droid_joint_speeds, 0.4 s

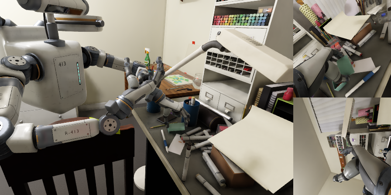R joints 59 44 -70 95 41 43 161, 464 -31 1142, -32 56 76, 86 50 0, 85, tips 15 -3 125, 24 97 125, 7 96 125, -10 40 66, -21 39 59. L joints 66 45 -80 103 23 -70 84, 554 156 826, 25 -4 -97, -94 -25 -23, 68, tips 15 -7 125, 24 -89 125, 6 -90 125, -10 -42 56, -22 -42 51. Torso joints 491. Camera 692 -516 1247, -37 84 -39, 91 41 3

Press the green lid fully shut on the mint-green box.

[0.00, 0.00, 0.00, 0.00, 0.00, 0.00, 0.00, 0.12, 0.000, 0.000, 0.000, 0.000, 0.000, 0.000, 0.000, 0.000, 0.000, 0.000, 0.000, 0.000, 0.000, 0.000, 0.000, 0.07, -0.05, 0.15, -0.33, 0.56, -0.55, -0.03, 0.44, 0.000, 0.000, 0.000, 0.000, 0.000, 0.000, 0.000, 0.000, 0.000, 0.000, 0.000, 0.000, 0.000, 0.000, 0.000, 0.000]
